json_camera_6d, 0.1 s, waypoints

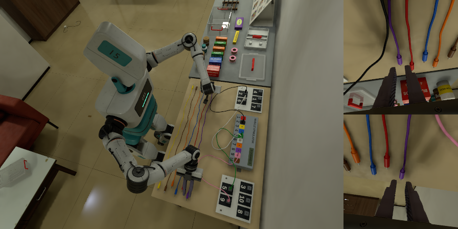R 83 426 1008, -7 93 36, 94 18 -29, 20. L 295 -189 1333, 32 -16 94, -94 -18 29, 20. Base. Camera 1129, -17 -51 -85
{"right": {"position": [0.083, 0.426, 1.008], "rotation": [0.333, -0.318, 0.888, 0.941, 0.179, -0.289], "gripper": 0.020}, "left": {"position": [0.295, -0.189, 1.333], "rotation": [-0.119, 0.972, 0.203, -0.941, -0.176, 0.290], "gripper": 0.020}, "base": [0.000, 0.000, 0.000]}

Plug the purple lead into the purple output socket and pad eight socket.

{"right": {"position": [0.087, 0.434, 1.022], "rotation": [0.344, -0.323, 0.881, 0.937, 0.180, -0.300], "gripper": 0.020}, "left": {"position": [0.299, -0.181, 1.346], "rotation": [-0.117, 0.973, 0.200, -0.941, -0.174, 0.291], "gripper": 0.020}, "base": [0.000, 0.000, 0.000]}
